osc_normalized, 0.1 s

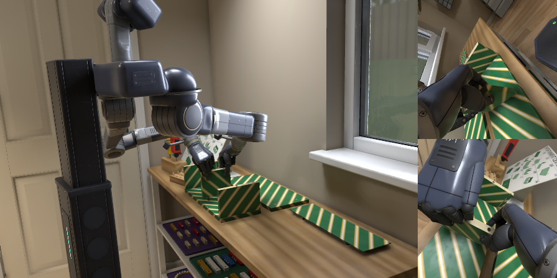R 508 205 878, -18 0 -98, 19 98 -3, 4, tips 16 32 124, 16 57 125, 6 45 63, -10 43 56, -22 41 51. L 426 217 879, 29 -7 -95, 18 98 -1, 3, tips 15 -34 124, 16 -58 126, 7 -45 62, -11 -43 56, -22 -42 51. Base. Camera -354 -1017 1330, 53 82 -20, 83 -55 -6

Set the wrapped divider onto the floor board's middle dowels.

[0.001, 0.000, -0.027, 0.000, 0.000, 0.000, 1.00, 0.000, 0.000, 0.000, 0.000, 0.000, 0.000, 0.000, 0.000, 0.000, 0.000, 0.000, 0.000, 0.000, 0.000, 0.000, 0.001, 0.002, -0.027, 0.000, 0.000, 0.000, 1.00, 0.000, 0.000, 0.000, 0.000, 0.000, 0.000, 0.000, 0.000, 0.000, 0.000, 0.000, 0.000, 0.000, 0.000, 0.000, 0.000, 0.000, 0.000]
